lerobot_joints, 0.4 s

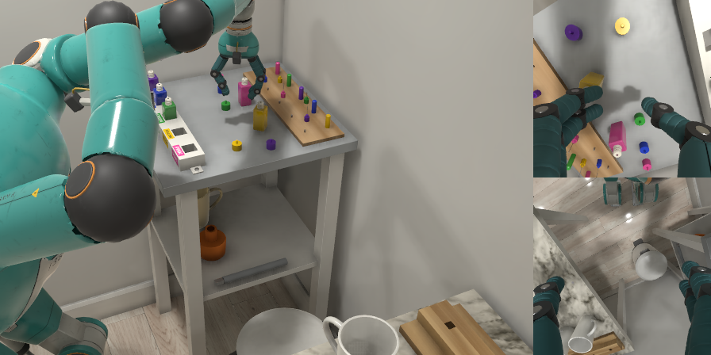R joints 144 57 -62 122 130 -98 14, 299 -55 240, 0 0 -100, 0 100 0, 126, tips 0 -75 146, 12 74 147, -12 74 147. L joints 148 13 115 105 -114 -78 -84, 449 437 105, 0 0 -100, -100 6 0, 43, tips 0 30 145, 12 -29 147, -12 -29 147. Torso joints 359. Base. Camera 504 -875 847, 1 80 -60, 100 0 2
{"right_j1.pos": 143.8, "right_j2.pos": 56.8, "right_j3.pos": -62.3, "right_j4.pos": 121.7, "right_j5.pos": 130.1, "right_j6.pos": -98.1, "right_j7.pos": 13.7, "right_grip.pos": 100, "right_thumb_x.pos": 0.0, "right_thumb_y.pos": -74.9, "right_thumb_z.pos": 145.6, "right_index_x.pos": 11.5, "right_index_y.pos": 73.6, "right_index_z.pos": 146.7, "right_middle_x.pos": -11.5, "right_middle_y.pos": 73.6, "right_middle_z.pos": 146.7, "left_j1.pos": 148.5, "left_j2.pos": 12.8, "left_j3.pos": 115.4, "left_j4.pos": 105.3, "left_j5.pos": -114.2, "left_j6.pos": -78.0, "left_j7.pos": -83.7, "left_grip.pos": 34, "left_thumb_x.pos": 0.0, "left_thumb_y.pos": 30.5, "left_thumb_z.pos": 145.5, "left_index_x.pos": 11.5, "left_index_y.pos": -29.3, "left_index_z.pos": 146.6, "left_middle_x.pos": -11.5, "left_middle_y.pos": -29.3, "left_middle_z.pos": 146.5, "t1.pos": 359.5, "forward.pos": 0.0, "left.pos": 0.0, "turn_left.pos": 0.0}

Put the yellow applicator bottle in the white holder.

{"right_j1.pos": 143.9, "right_j2.pos": 56.8, "right_j3.pos": -62.3, "right_j4.pos": 121.7, "right_j5.pos": 130.1, "right_j6.pos": -98.2, "right_j7.pos": 13.7, "right_grip.pos": 100, "right_thumb_x.pos": 0.0, "right_thumb_y.pos": -74.9, "right_thumb_z.pos": 145.6, "right_index_x.pos": 11.5, "right_index_y.pos": 73.6, "right_index_z.pos": 146.8, "right_middle_x.pos": -11.5, "right_middle_y.pos": 73.6, "right_middle_z.pos": 146.8, "left_j1.pos": 145.7, "left_j2.pos": 15.0, "left_j3.pos": 118.4, "left_j4.pos": 94.7, "left_j5.pos": -113.7, "left_j6.pos": -78.4, "left_j7.pos": -89.3, "left_grip.pos": 34, "left_thumb_x.pos": 0.0, "left_thumb_y.pos": 31.0, "left_thumb_z.pos": 145.5, "left_index_x.pos": 11.5, "left_index_y.pos": -29.0, "left_index_z.pos": 146.5, "left_middle_x.pos": -11.5, "left_middle_y.pos": -29.0, "left_middle_z.pos": 146.4, "t1.pos": 359.6, "forward.pos": -0.1, "left.pos": 0.0, "turn_left.pos": 0.0}
